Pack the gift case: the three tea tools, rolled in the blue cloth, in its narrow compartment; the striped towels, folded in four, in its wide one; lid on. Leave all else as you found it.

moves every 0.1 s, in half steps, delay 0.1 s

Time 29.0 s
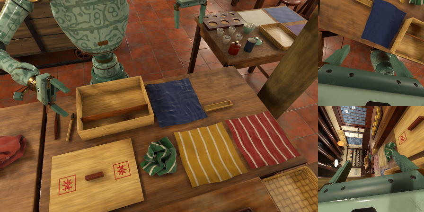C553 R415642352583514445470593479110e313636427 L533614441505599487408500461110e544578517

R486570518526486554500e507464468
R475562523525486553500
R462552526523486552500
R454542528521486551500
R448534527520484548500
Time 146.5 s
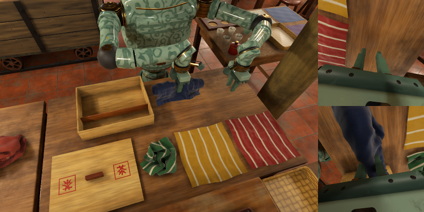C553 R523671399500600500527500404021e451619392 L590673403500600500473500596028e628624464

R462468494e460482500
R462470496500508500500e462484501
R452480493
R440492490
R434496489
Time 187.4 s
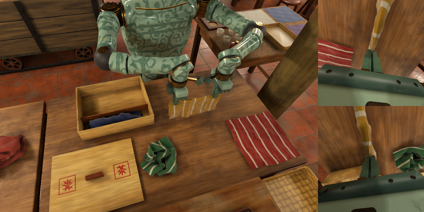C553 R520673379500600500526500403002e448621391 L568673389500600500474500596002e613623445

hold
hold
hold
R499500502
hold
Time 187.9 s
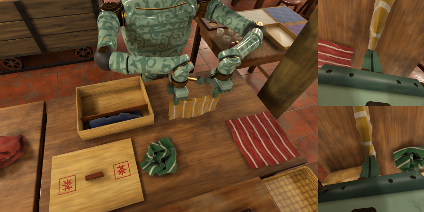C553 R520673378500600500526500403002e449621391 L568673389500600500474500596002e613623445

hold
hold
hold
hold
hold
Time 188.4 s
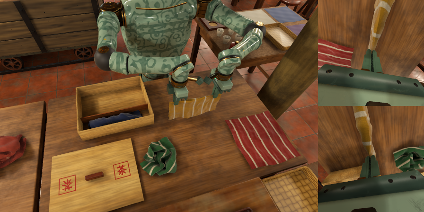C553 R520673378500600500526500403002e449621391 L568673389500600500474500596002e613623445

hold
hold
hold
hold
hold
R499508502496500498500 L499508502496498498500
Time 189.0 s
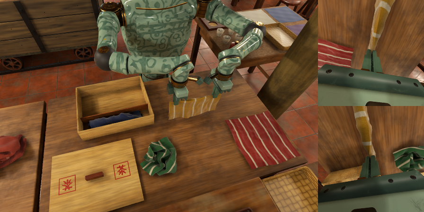C553 R520673378500600500526500403002e449621391 L568673389500600500474500596002e613623445

R499518502493500496500 L497516505493498496500
R498522504492498498500 L498520508492500498500
R497522505492498498500 L500520509492500498500
R496518512490500497500 L497518514490500497500
R494512520488500496500 L494514520490500497500
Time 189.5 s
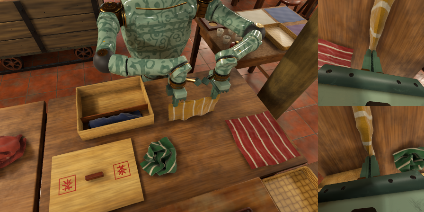C553 R520678379502600494527494404002e447624392 L567677390502600494473506596002e614626447

R493510523490500497500 L493510523490500497500
R493510523490500497500 L494510524490500497500
R494510524490500497500 L494510524490500497500
R494512524490500497500 L494510521490500497500
R494514521490500497500 L494514521490500497500
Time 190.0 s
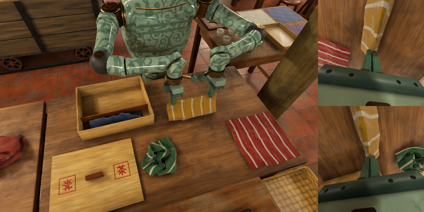C553 R518681385505599484526483405002e443626392 L566681396505599484473516595002e618629451

R494516521490500497500 L494518524490500497500
R494518521489500499500 L494518524490500497500
R494520524489500499500 L494518521488500496500
R494520524490500497500 L494518521488500496500
R494518521488500496500 L494518521489500499500
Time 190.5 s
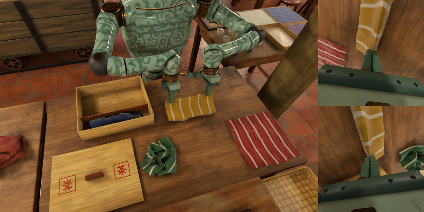C553 R516686391507596474526473407002e441629392 L564686402508596474474527593002e620633455

R494518521488500496500 L494520524489500499500
R494520521488500496500 L494520524488500496500
R494522521487500498500 L494520521488500496500
R494524521487500498500e504524505 L494522521488500496500
R495524522488500496500 L495526522488500496500
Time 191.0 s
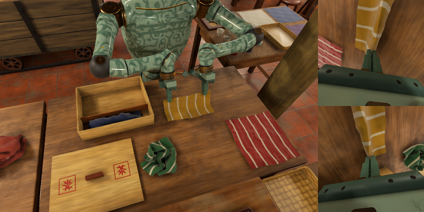C553 R514692397510593464525462411002e441633392 L562691408510593464475538589002e622638459

R494524524487500495500 L495526522487500495500
R493526523486500497500 L493524523486500497500
R494524521486500497500 L493524523487500498500
R494522520487498498500 L496524521488500496500
R494520520490500497500 L494522520488500496500
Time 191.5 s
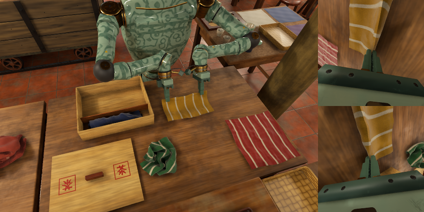C553 R513699403513587452523450416002e443639394 L561699414513587453476549584002e622645462

R494520520490500497500 L494518520488500496500
R495518518489500499500 L495516518490500497500
R496510512492500498500 L497510510
L498504504498500499500
hold
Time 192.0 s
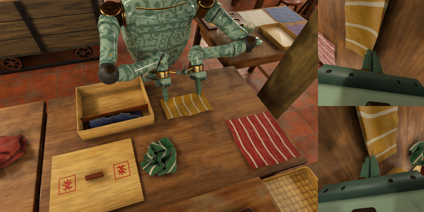C553 R512704407515582445522443421002e446645396 L560704419515582445478557579002e621651465

R500500500
R500500500500500500510 L501498503500500500507
R500498500502500501507
R499496502504500502503 L499496502502500501507
R501496503504500502500 L499496502504500502500
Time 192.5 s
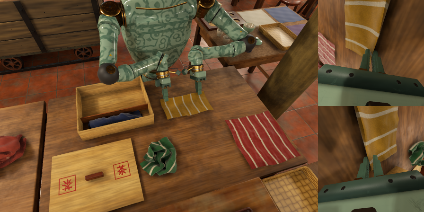C553 R512704407516582445522443421012e445645396 L559704419515582445478557579009e621651465

R501494503506500501500 L498496504506500501500
R497494510510500503500 L496494512510500503500
R494494520513500505500 L494494520513500505500
R494494524514500503500 L494494524516500504500
R495492522514500503500 L495494522514500503500
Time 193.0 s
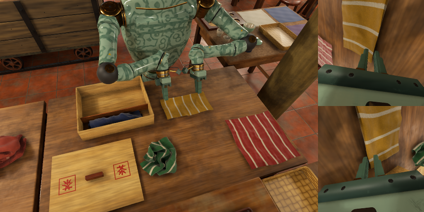C553 R511703409513587452523450417016e445643395 L559702421513586452476550583016e621649465

R495496513 L495496513508500502500
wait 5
R500500500
hold
hold
R501480498512510499500 L508478502511492505500
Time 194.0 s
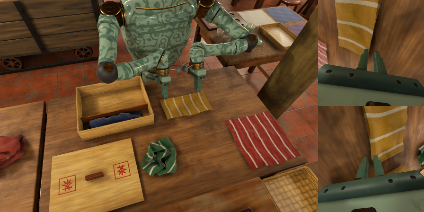C553 R510702412512590457524456414016e445642395 L558702424512590457476544586016e621648464

R503458499523520498500 L514458503519484512500
R504450500527522500500 L514452503521480515500
R506454501525522499503 L515454501522478514509
R512470499517526497500 L527468491512474511500
R518486496511530497500 L540482480504470509510
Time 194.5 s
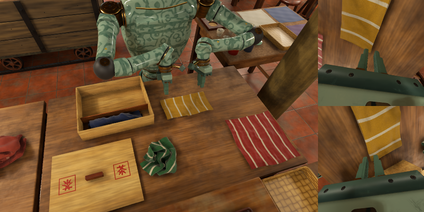C553 R511692412507596473510472404019e444634393 L561692425508596473460528587023e625638464

R521492495506532496500 L546492476501468507500
R521494495506532496504 L547492474499468506508
R521494495506532496500 L544490475499468506500
R522494493506532496500 L544490475498468508509
R521494495506532496500e520496501 L544492475499470506500
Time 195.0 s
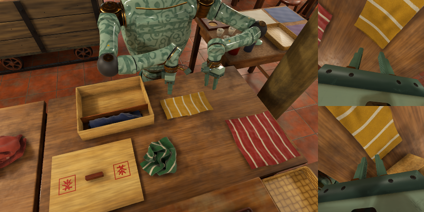C553 R517690410502598480479480404023e450629392 L573689418508597477433522571041e629634470

R521494495506532496504e520496501 L546492476501468507508
R521494495505532496500e520492501 L544490475501468507500
R521494495505532496500e519492503 L544490475499468506509
R521494495506532496500e519492503 L543490477499468506500
R520494497506532496505e519492503 L543490477499470506508
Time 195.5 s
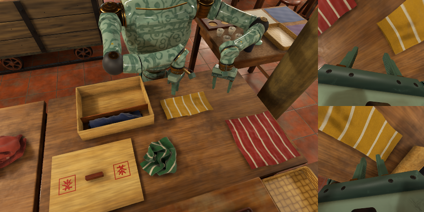C553 R523689409500599485450487415027e455627393 L586687411507598480413516547067e632632474

R521494495506532496500e519492503 L544492475498468508500
R521494495506532496500e517492502 L546492476498468508509
R521494495504532497500e514492503 L546490476499468506500
R521492497505532496504e516494504 L544490475499468506508
R522492496506532496500 L542490474499470506500
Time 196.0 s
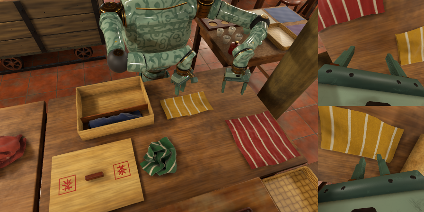C553 R529687407498600491425493434032e460625393 L598684405506598481402510518084e632630476

R521494495506532496500 L543492477501470507509
R521494495506532496500 L544490475501468507500
R521494495506532496505 L544490475499468506509
R521494495505532496500 L543490477499468506500
R521494495505530496500 L540490478499470506500
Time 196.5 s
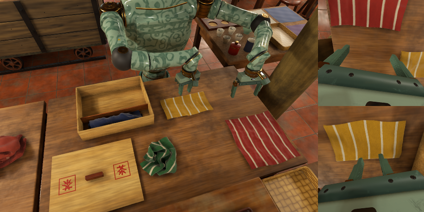C553 R534686406499600497410498457041e464623394 L609682398505598483400504491110e632629475

R513496497504518497500 L525494486498482504500
hold
R499498502500500500500
hold
R500502500
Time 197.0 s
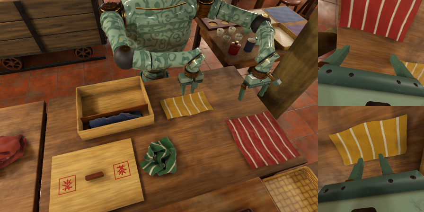C553 R538685405500600501404501474041e466622395 L616681394504598483404500474110e632628473

R502520496
R501536494
R500542491
R501544489499500502503
R501544489
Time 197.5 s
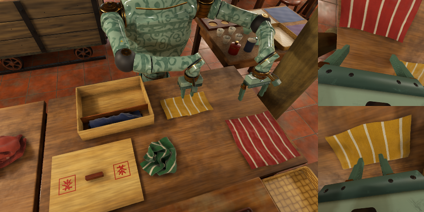C553 R538692404500600501404500474041e466627395 L616681394505598483403500474110e632628474

R501544489
R500544491
R500540491498500499500
R500522496
R500506500
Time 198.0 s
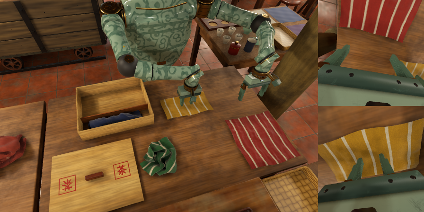C553 R539704401499600500404500474044e468635397 L616681394505598483403500474110e632628474

hold
hold
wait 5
R499502502
R499504502
R500504500
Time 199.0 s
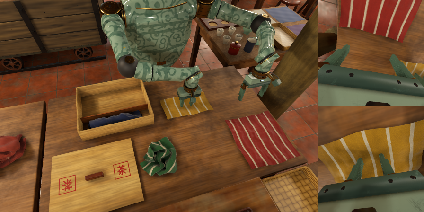C553 R539705401500600500404500474044e468635397 L616681394505598483403500474110e632628474

R500504500
R499504502
R499504502500500500494
R499506502
hold
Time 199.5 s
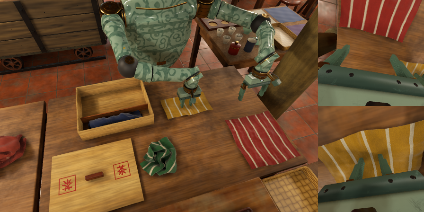C553 R539706401500600500404500474038e468636397 L616681394505598483403500474110e632628474

hold
R499504502500500500493
hold
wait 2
R500506500499500502494
hold
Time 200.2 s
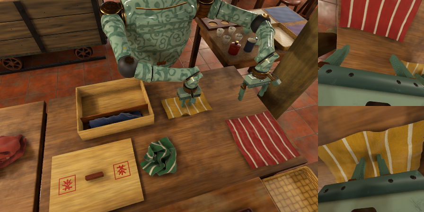C553 R539706401500600500404500474031e468636397 L616681394505598483403500474110e632628474

R497504501
hold
R498504499500500500493
hold
R497506501
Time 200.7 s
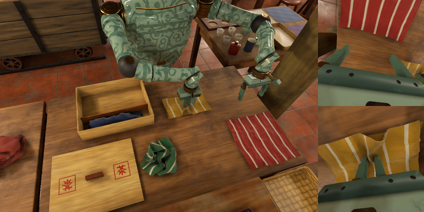C553 R539706401500600500404500474019e468636397 L616681394505598483403500474110e632628474

hold
R498504499501500503494
hold
R497506501500500500500
hold
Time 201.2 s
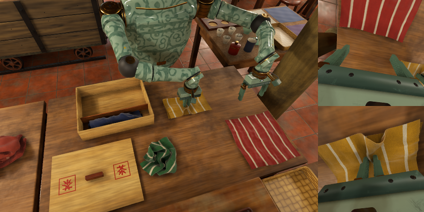C553 R539706401499600500404500474013e468636397 L616681395505598483403500474110e632628474

R498504499500500500495
hold
hold
R497506501
R497506501499500502495
hold
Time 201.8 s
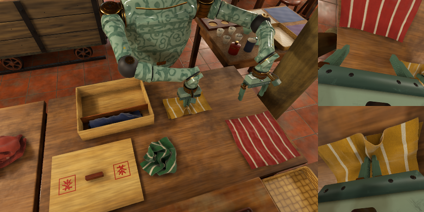C553 R539706401500600500404500474002e468636397 L616681395505598483403500474110e632628474

R500504500
R498504499500500500500
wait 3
R500506500
hold
R497506501
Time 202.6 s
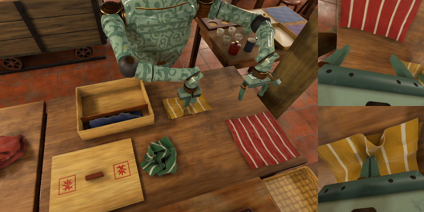C553 R539706401500600500404500474002e468636397 L616681395505598483403500474110e632628474

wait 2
R498506499500500500510
R498504499500500500507
hold
R499504502500500500497
R499502502
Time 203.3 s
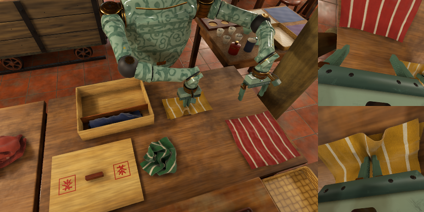C553 R539706401500600500404500474009e468636397 L616681394505598483403500474110e632628474

R499502502500500500506
hold
hold
R497504501499500502508
hold
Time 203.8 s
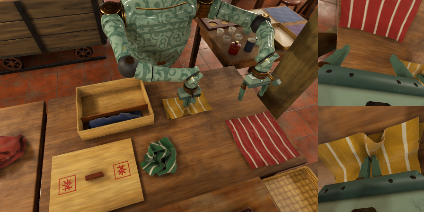C553 R539706401500600500404500474007e468636397 L616681394505598483403500474110e632628474

R500504500500500500508
R500502500
R499502502500500500508
hold
R499502502500500500508
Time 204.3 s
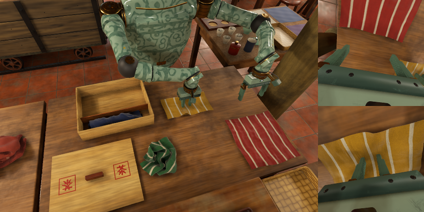C553 R539706401500600500404500474030e468636397 L616681394505598483403500474110e632628474

hold
R500504500500500500508
R500502500
hold
hold
R496478500
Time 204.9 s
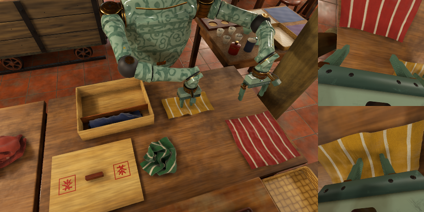C553 R539706401500600500404500474046e468636397 L616681394505598483403500474110e632628474

R489458499502500501500
R475460496
R459474493
R451480491
R451482491
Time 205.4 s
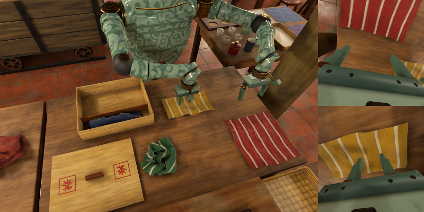C553 R534698400500600500404500473046e462631395 L616681394504598483403500474110e632628474

R453482492
R453482492
R450490488
R449500485
R452506484
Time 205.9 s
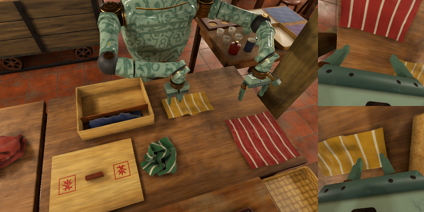C553 R521694397500600500404500473046e449627392 L616681394504598483403500474110e632628474

R455506486
R472502493
R489500499
hold
hold
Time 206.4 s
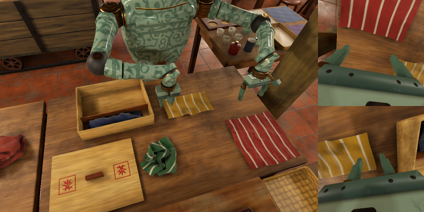C553 R511695393500600500404500473046e440627392 L616681394505598483403500474110e632628474

R504512502
R507524504501500498500
R509528505500500496500
R507528504
R507526504499500497500
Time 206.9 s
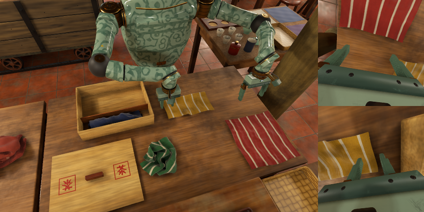C553 R512700394501600501404501473046e440631392 L616681394505598483403500474110e632628474

R507524504
R505516503501498498500
hold
hold
hold
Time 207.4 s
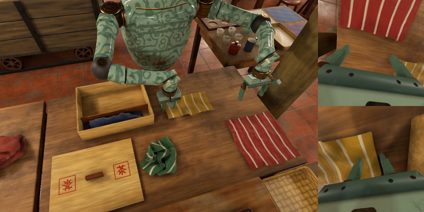C553 R514705395503600501404503473046e441635393 L616681394505598483403500474110e632628474

hold
R500502500
R499504502
R499504502
R500504500
R500504500
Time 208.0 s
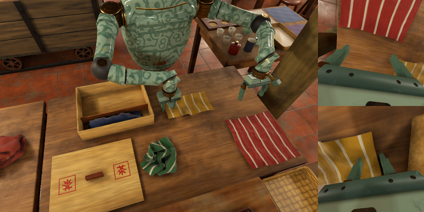C553 R514706395503600501404503473046e441635393 L616681394505598483403500474110e632628474

R499504502
R499504502
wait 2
R499504502501500498500
R499504502500500496500
R499504502500502496500
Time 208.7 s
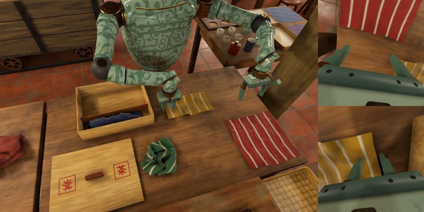C553 R514706395503600501404503473046e441636393 L616681394505598483403500474110e632628474

hold
hold
hold
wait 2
R501504503500500500494
R503504504
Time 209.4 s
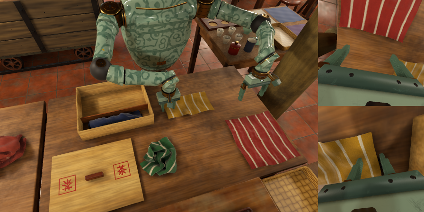C553 R514706395505600501404505473046e440636393 L616681394505598483403500474110e632628474

R507504504500500500494
R509502505501500498500
R507502504502500496494
R507504504
R506504501501500498494
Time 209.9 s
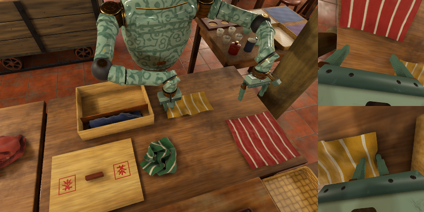C553 R515706395505600501404505473029e441636393 L616681394504598483403500474110e632628474

R510502503502500496500
R508502502500500496494
R507504504500500496500
R505504503500500496494
R509502505503500495500
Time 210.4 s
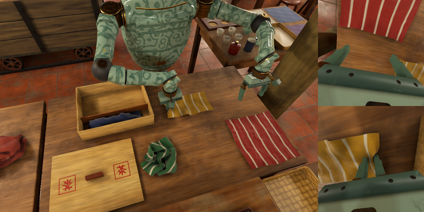C553 R517706396508600502404508473011e441637393 L616681394505598483403500474110e632628474

R510502503503500495496
R508504502
R505502503
R507502504
hold
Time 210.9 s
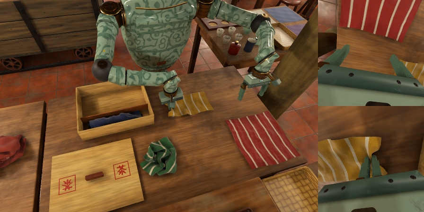C553 R519706396511599503404511473007e442638393 L616681394505598483403500474110e632628474

R504504502
hold
R502502501
hold
hold
R499502502
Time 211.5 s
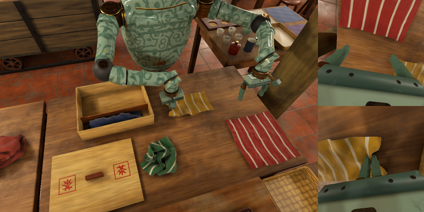C553 R519706396511599503404511473007e442638393 L616681394505598483403500474110e632628474

hold
hold
R500500500
R499500502
hold
R499498502
hold
R500500500500500500495
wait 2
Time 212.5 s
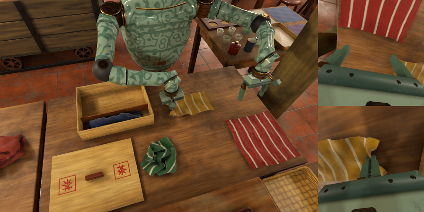C553 R519706396511599503404511473004e442638393 L616681394505598483403500474110e632628474

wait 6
R501484503499500502500
R503468504
R505462503498502504500
R505462503498502504500
R504462502498500504500
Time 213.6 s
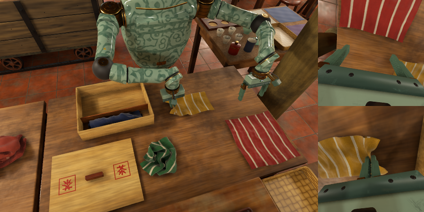C553 R520701397509600502404509474004e444633393 L616681394505598483403500474110e632628474

R505462503498500504500
R504456505
R506448505500500504500
R506444505
R506446505500500504500
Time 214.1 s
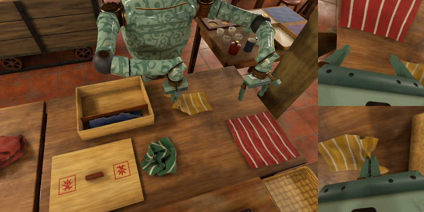C553 R521689397506600501404506474004e446624391 L616681394505598483403500474110e632628474

R504446505
R505444503498500504500
R506446505
R506446505500500504500
R506446505
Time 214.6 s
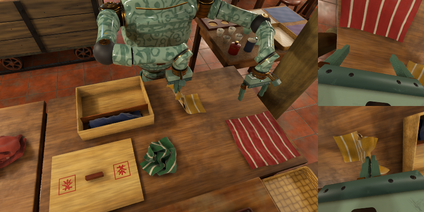C553 R523674398503600500404502473004e450612392 L616681394505598483403500474110e632628474

R504446506498500504500
R492446507
R480448508e484468505
R473448509e475470505
R473450509e472470506
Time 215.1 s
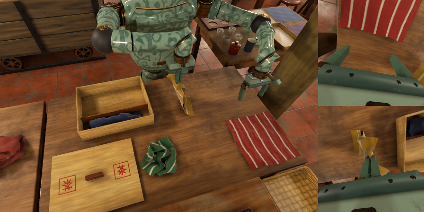C553 R522659400500600499404500473004e450601394 L616681394504598483403500474110e632628474

R475450510
R475448510
R475448510
R470452510
R459466510
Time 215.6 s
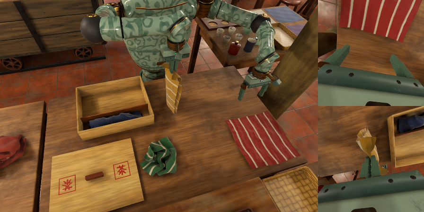C553 R515645402500600499404500473004e442592396 L616681394504598483403500474110e632628474

R447480511
R442486513
R442486513502500501500
R441486515
R439486514
